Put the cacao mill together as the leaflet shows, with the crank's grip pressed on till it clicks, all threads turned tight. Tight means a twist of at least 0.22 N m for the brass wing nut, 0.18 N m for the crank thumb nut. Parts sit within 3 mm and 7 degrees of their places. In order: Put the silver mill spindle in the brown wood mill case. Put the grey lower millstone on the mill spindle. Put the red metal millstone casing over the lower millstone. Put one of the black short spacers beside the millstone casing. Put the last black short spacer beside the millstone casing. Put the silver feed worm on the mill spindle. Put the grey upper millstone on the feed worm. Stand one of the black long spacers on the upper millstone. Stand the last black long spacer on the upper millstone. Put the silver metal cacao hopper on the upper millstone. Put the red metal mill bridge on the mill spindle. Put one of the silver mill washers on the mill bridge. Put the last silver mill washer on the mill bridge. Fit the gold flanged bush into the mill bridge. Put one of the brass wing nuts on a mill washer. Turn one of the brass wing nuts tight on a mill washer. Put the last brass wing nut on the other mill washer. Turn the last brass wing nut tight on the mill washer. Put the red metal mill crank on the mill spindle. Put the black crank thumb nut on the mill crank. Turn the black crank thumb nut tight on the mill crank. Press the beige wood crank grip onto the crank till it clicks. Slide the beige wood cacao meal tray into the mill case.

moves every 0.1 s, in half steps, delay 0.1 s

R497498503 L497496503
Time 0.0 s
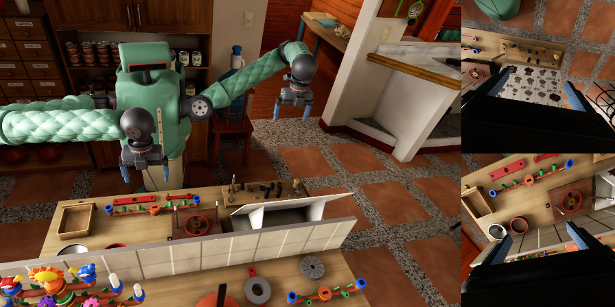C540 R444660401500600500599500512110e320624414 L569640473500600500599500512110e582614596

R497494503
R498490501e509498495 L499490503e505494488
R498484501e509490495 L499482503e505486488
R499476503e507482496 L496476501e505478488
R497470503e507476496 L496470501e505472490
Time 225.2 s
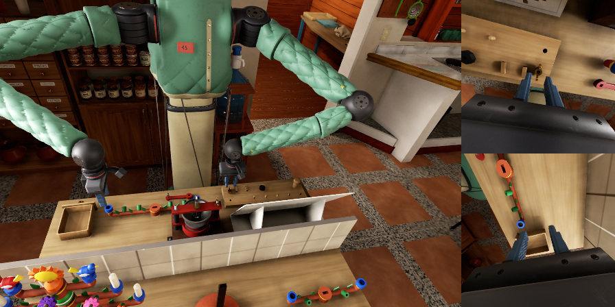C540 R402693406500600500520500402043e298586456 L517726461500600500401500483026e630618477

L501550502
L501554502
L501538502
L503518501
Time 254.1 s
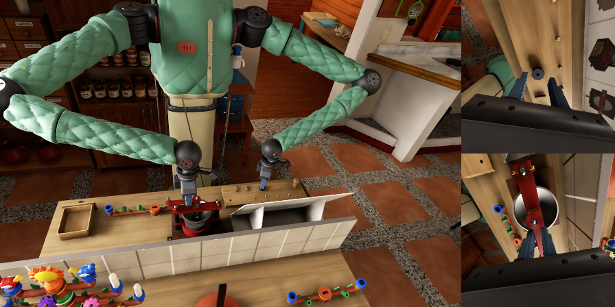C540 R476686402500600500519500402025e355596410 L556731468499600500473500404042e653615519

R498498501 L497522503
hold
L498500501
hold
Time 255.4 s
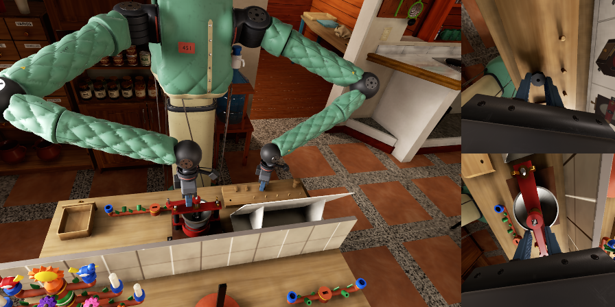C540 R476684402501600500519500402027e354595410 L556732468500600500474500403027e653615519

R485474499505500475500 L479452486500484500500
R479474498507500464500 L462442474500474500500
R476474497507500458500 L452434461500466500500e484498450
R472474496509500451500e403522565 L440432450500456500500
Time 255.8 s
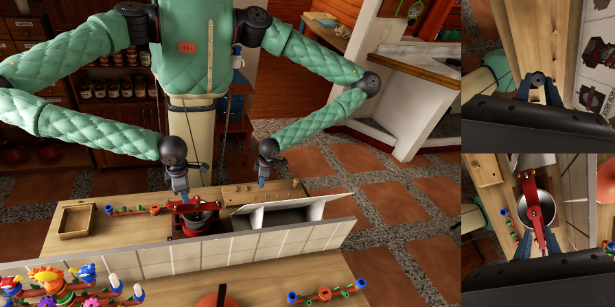C540 R473679402523597504519500402027e338597418 L550721462499600500491500400027e652614515

R469476495511500444500e400528576 L436436443500450500500
R467478494514500439500e403534584 L430438438500444500500
R467478494513500437500e412538585 L424438434500440500500
R468484493510500444500 L421438431500438500500
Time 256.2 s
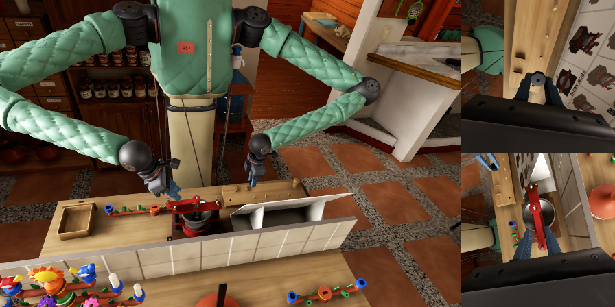C540 R467674400559579513520501402027e318602435 L536709450500600500530500404027e645617501

R473494494508500453500 L421438431500438500500
R482512497505500465500 L424440432500438500500
R489524497505500475500 L424442432500438500500
R494524502503500484500 L426442431500438500500e435516416
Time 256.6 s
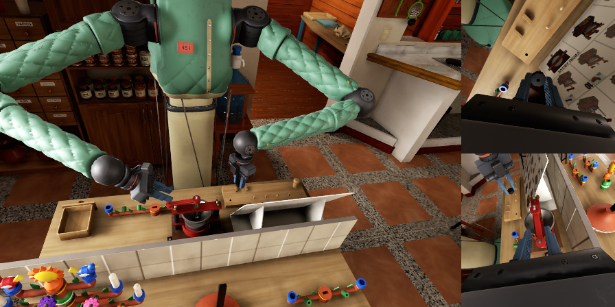C540 R462676399578560516520500402027e310610446 L519696435500600500568500427027e634622484

R499516503501500491500 L426442433498438501500e434508418
R502514506 L426440433498438501500
R502514506 L424440434500438500500
R501510504 L424440434500438500500
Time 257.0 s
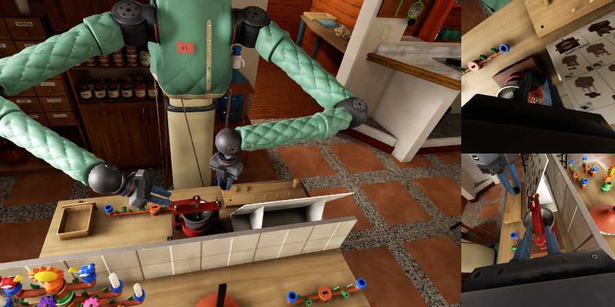C540 R461680399580557516520500402027e310613447 L504685420500600500593500463027e620623468

L424442434498438501500
L430452438498444501500
L441464447500450500500
R503496503 L456474460500462500500e445502459
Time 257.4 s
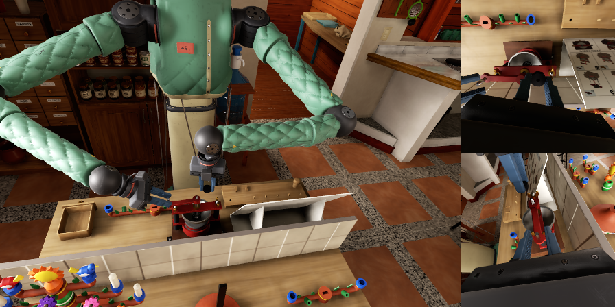C540 R461681399580557516520500402027e310614447 L489675407500600501600500503027e605625456

L468482472498472501500
L480490483498482501500
L486496490498488501500
L494498494498494501500
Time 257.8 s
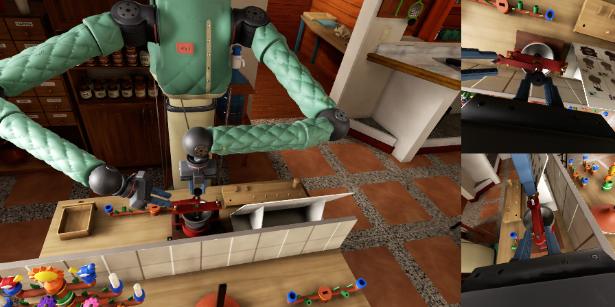C540 R461681399580557516520500402027e310614447 L484673402500600500598500518027e600625452

L497500499
L501500502
L501500504500500500500
L503498503
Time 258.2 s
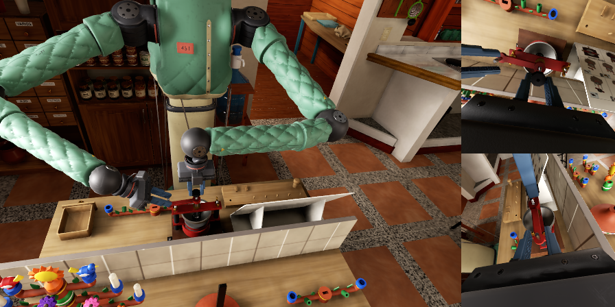C540 R461681399580557516520500402027e310614447 L483674402500600500598500519027e599626451

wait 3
R503496503 L503496503
R506496504 L506496504
hold
L503498503
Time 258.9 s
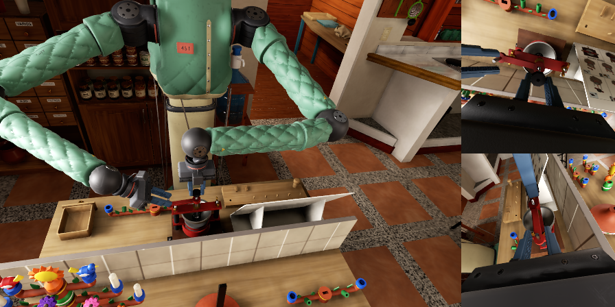C540 R462681399580557516520500402027e310614447 L484673402500600500598500519027e600625452

hold
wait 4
L501498504
L502502506
L501506508
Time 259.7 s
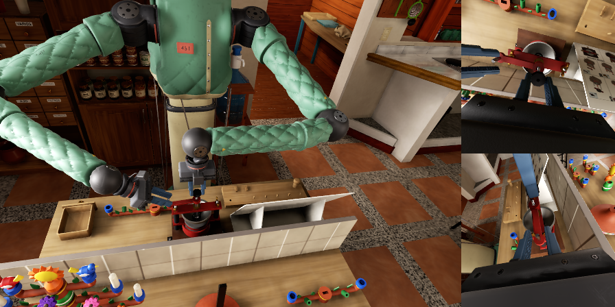C540 R462681399580557516520500402027e310614447 L484674402500600500598500519027e600626452

L501506508
L501506508
L501506508
L501506508
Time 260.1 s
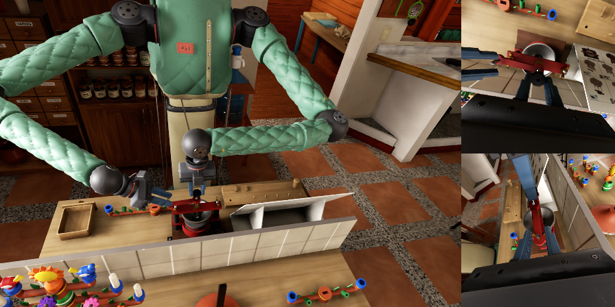C540 R462681399580557516520500402027e310614447 L484676403500600500598500519027e600627452

L502506506
L501508504
L501508504
L501508504
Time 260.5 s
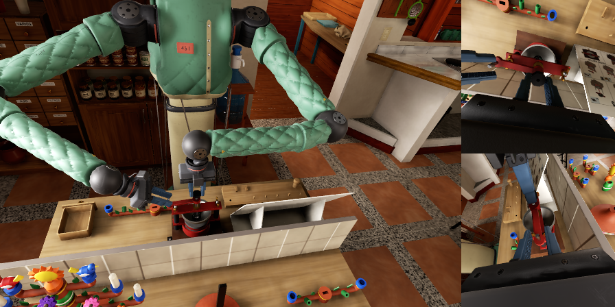C540 R462681399580557516520500402027e310614447 L483678404500600500598500519027e600628453

L503508503
L503508501
L501508502
L501504502
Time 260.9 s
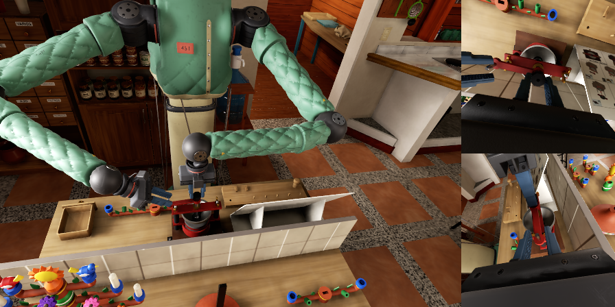C540 R462681399580557516520500402027e310614447 L484680404500600500598500519027e600629453

L501504504
hold
hold
R503496501500500500484 L501502504500542500500
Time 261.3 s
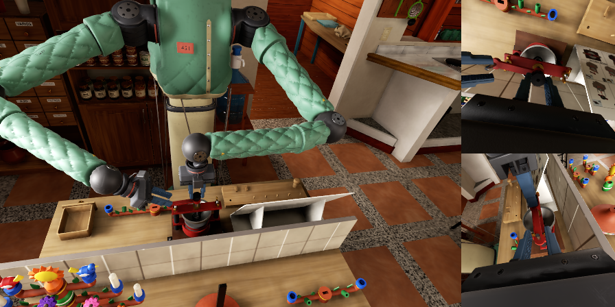C540 R462681399580557516520500402027e310614447 L484680404500600500598500519027e600629453

L501498504500586500500e501466485
L501498504500608500500
L501498504500610500500
L501498504500608500500
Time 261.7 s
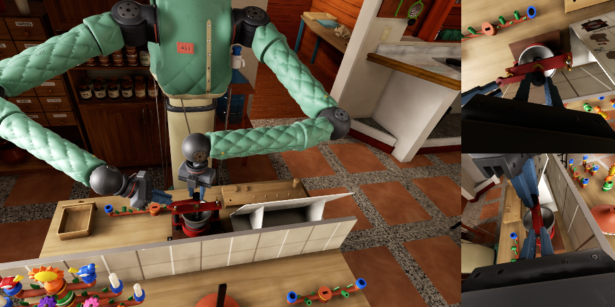C540 R462681399580557516520500402011e310614447 L483680404500600500588500453027e601622451

L501498504500608500500e497464484
L501498504502610499500
L501498504500608500500
L501498504500610500500
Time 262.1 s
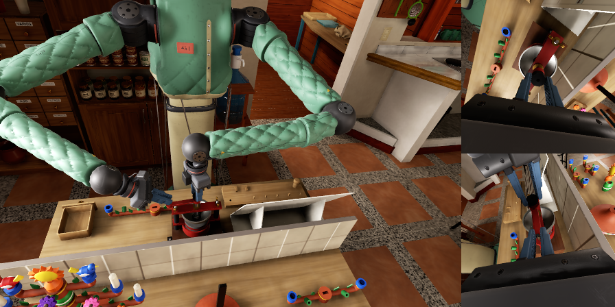C540 R462681399580557516520500402011e310614447 L483680404500600500530500405027e601614448

L503498503500608500500e493466485
L503498503500610500500
L503498503500610500500
L501498504500608500500
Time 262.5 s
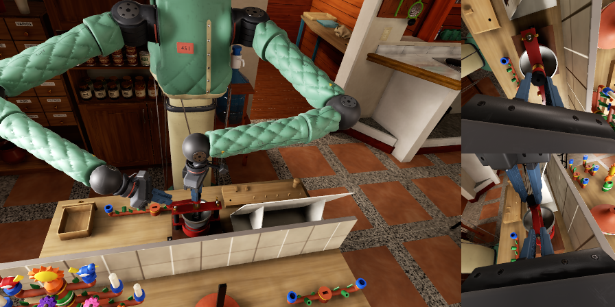C540 R462681399580557516520500402011e310614447 L483680404500600500454500411027e602607446

L501498504500608500500
L503498501500608500500e489472487
L503498501500608500500
L503498501500608500500
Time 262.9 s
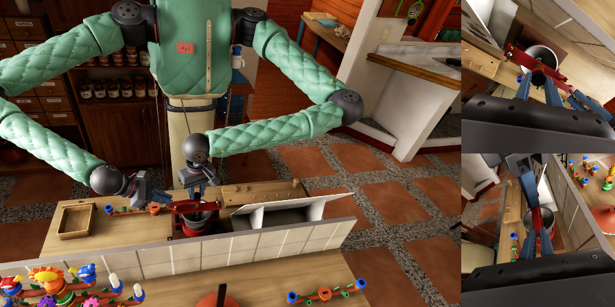C540 R462681399580557516520500402011e310614447 L484680404500600500405500467027e601601445

L501498504500610500500
L503498501500608500500e488478489
L503498501500608500500
L503498503498608501500
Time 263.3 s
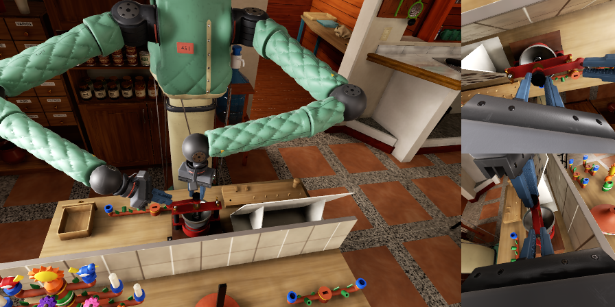C540 R462681399580557516520500402011e310614447 L484680404500600501410500544027e600596443

L503498503498602501510
L503498501500566500500e491488492
L501498502500526500500
hold
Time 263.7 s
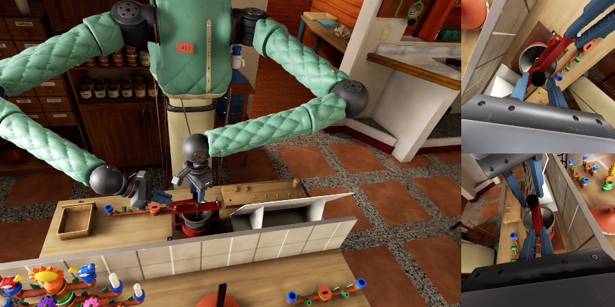C540 R462681399580557516520500402011e310614447 L484680404500600500441500581037e600593442

L501496504498494501500
L503496503500456500500
L503498503500416500500
L501498502500392500500e496526501
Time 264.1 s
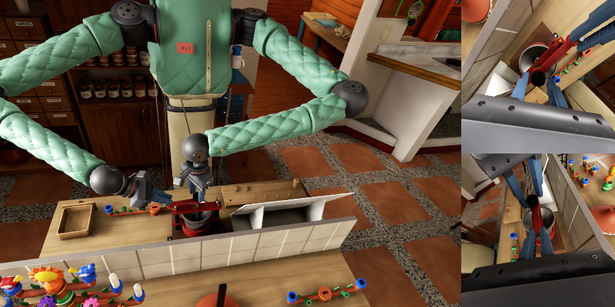C540 R462681399580557516520500402011e310614447 L484680404500600500420500560037e600595443

L501498502500388500500
L501498502500390500500
L501498504500390500500
L501498504500388500500e495532504
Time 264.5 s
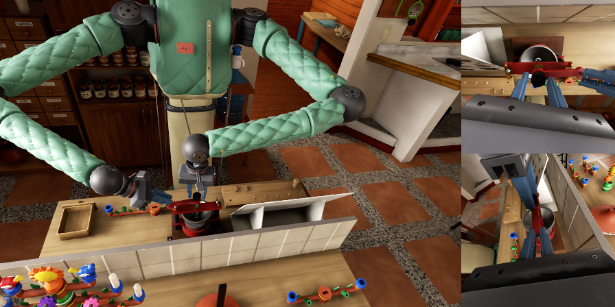C540 R462681399580557516520500402011e310614447 L484680404500600500400500495037e601599444

L501496502499390498500
L501500504500390500500
L501500504500388500500e496536506
L503498503500390500500
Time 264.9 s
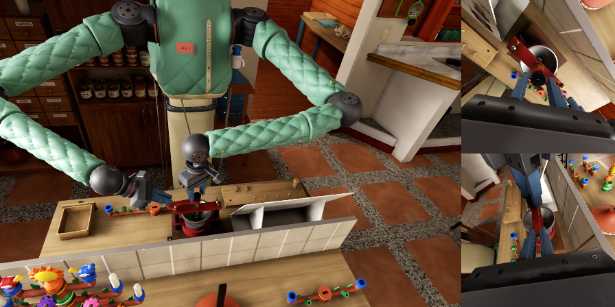C540 R462681399580557516520500402011e310614447 L484680404500600500443500418037e601607446

L501496502500392500500
L501498504500390500500e493530504
L501498502500390500500
L501498502499388498500
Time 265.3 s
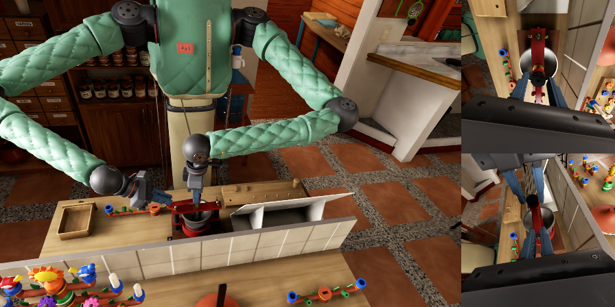C540 R462681399580557516520500402011e310614447 L484680404500600500517500401037e601613448

L501500504500388500500
L501498504500388500500
L503498501500390500500e490536507
L501498502500388500500
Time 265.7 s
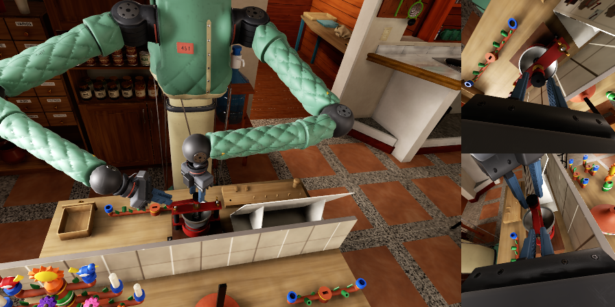C540 R462681399580557516520500402011e310614447 L484680404500600500583500444037e601621450

L501498504500390500500
L501498504500388500500
L501498502499388498500e486540509
L501498504499388498500
